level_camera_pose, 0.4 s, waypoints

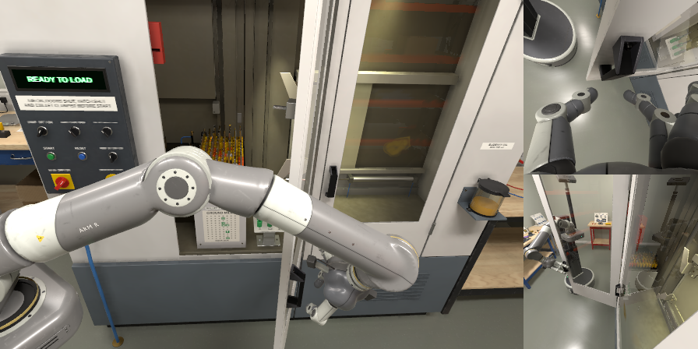R 159 648 516, -32 85 41, 38 -28 88, 45, tips 0 -35 176, 30 125 157, 0 33 178, -30 124 157. Base. Camera 1717, 2 51 86, 100 -3 0
R540662379468585541538472588045t500500500i500500500m500500500r500500500 B500500500

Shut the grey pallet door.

R540662380468585542538472588044t500500501i500500501r500500501 B499500501
